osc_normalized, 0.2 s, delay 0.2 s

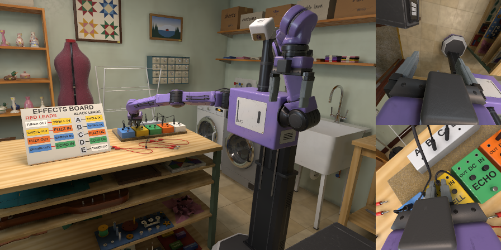R 424 -796 946, -33 -57 -75, -86 50 0, 15. L 384 393 1304, 0 0 -100, 0 -100 0, 94. Base. Camera 1002 859 1413, -50 -83 -26, -86 51 3

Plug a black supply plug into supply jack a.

[0.004, 0.005, 0.005, 0.000, 0.000, 0.000, 0.45, 0.000, 0.000, 0.000, 0.000, 0.000, 0.000, -1.00, 0.000, 0.000, 0.000]
